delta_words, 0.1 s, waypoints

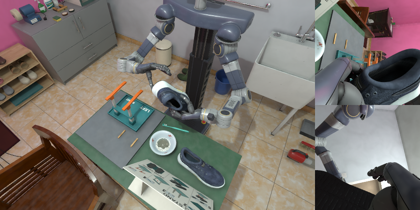R -14 633 629, 55 35 -76, 76 -59 28, 96, tips 15 -12 123, 21 104 125, 4 107 125, -12 107 122, -28 104 102. L 64 691 535, -58 -24 77, 72 -59 36, 66, tips 15 -10 125, 20 -91 128, 4 -91 125, -12 -94 121, -27 -94 107. Base. Camera 1039, -4 80 60, 100 5 0

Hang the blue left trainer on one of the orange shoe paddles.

R right 0 tipaway 0t500500501i500502499r500499500l500500500 L left 24 up 27 away 15 tipaway 8 tipleft 3 close 14t497464492i500509501m501515499r500507501l500502501 B501500500
